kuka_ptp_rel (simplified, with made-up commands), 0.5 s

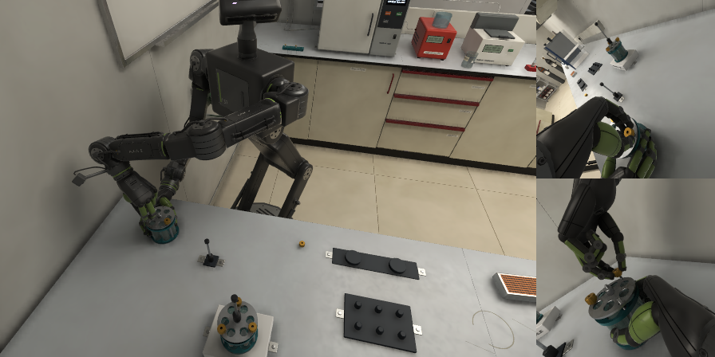R joints 13 7 -40 94 -4 -22 90, 514 86 37, 31 88 -36, 95 -28 13, 72, tips 15 10 125, 21 103 125, 4 90 126, -13 93 122, -27 93 108. L joints 90 -3 -102 51 79 -113 149, 550 70 112, 0 0 -100, 14 -99 0, 10, tips 15 -34 124, 24 -59 125, 6 -60 126, -10 -43 56, -22 -42 51. Torso joints 451. Base. Camera 726 740 824, -54 -49 -69, -68 73 1

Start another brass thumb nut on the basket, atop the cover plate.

R: PTP_REL {A1 0.04, A2 0.02, A3 -0.02, A4 0.17, A5 0.05, A6 -0.19, A7 -0.01}
R: GRIP(56.9)
L: PTP_REL {A1 -0.54, A2 0.22, A3 -0.28, A4 0.75, A5 -0.90, A6 0.97, A7 -0.99}
L: GRIP(0.0)
SET_torso({t1 -1.0})
